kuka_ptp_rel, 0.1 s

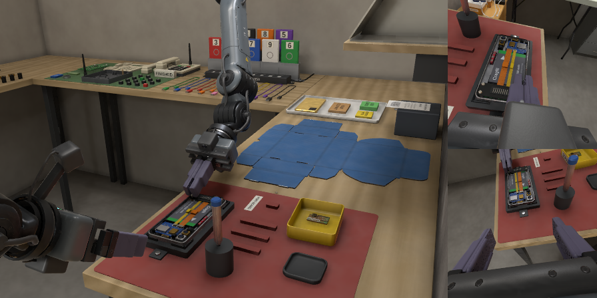R joints -11 40 -12 86 -72 7 168, 272 -216 103, 0 82 -57, 100 0 -1, 90. L joints 23 42 -92 82 -9 26 17, 241 58 43, 0 -90 -44, -100 0 1, 4. Torso joints 706. Base. Camera 641 -583 426, -42 83 -37, 89 45 -2

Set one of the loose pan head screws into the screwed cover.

L: PTP_REL {A1 -0.14, A2 -0.06, A3 -0.03, A4 -0.18, A5 0.08, A6 0.11, A7 -0.11}
L: GRIP(4.8)
